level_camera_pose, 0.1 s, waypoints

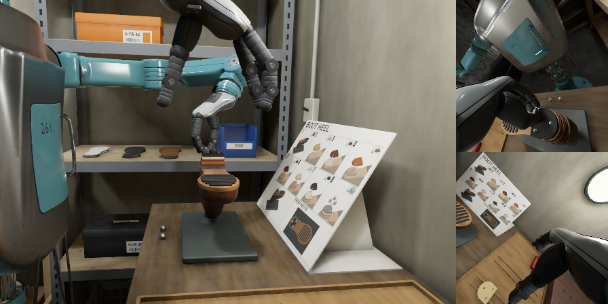R -15 -3 400, 0 100 0, 97 0 24, 96, tips 15 -12 123, 21 106 124, 4 106 125. L -52 113 815, 0 100 -1, 67 1 74, 12, tips 15 -32 125, 24 -59 126, 6 -60 125. Base. Camera 314, 0 15 99, 100 -2 0
R496499350500600500597500524096t500500500i500500500m500500500 L487528454500600499567501574012t500500500i500500500m500500500 B500500500

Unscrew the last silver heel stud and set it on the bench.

L487529454500600500570500572007t500500499i499506500m500505500
